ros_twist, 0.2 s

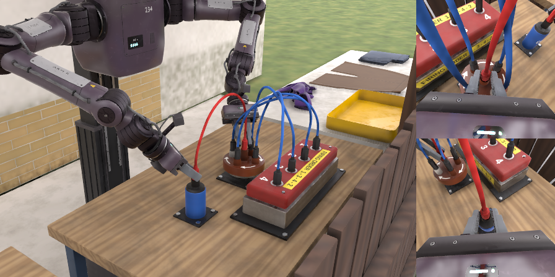R 525 -240 993, 35 61 -71, 86 -51 -1, 26. L 519 29 979, 50 -50 -71, -71 -71 0, 22. Base. Camera 1111 -1008 1534, -52 74 -42, 82 58 1

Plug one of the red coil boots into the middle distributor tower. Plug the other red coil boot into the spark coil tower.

right_twist: {linear: {x: 0.000, y: -0.006, z: 0.006}, angular: {x: 0.00, y: 0.00, z: 0.00}}
right_gripper: {position: 0.026}
left_twist: {linear: {x: -0.007, y: 0.005, z: 0.008}, angular: {x: 0.00, y: 0.00, z: 0.00}}
left_gripper: {position: 0.022}
cmd_vel: {linear: {x: 0.000, y: 0.000}, angular: {z: 0.00}}
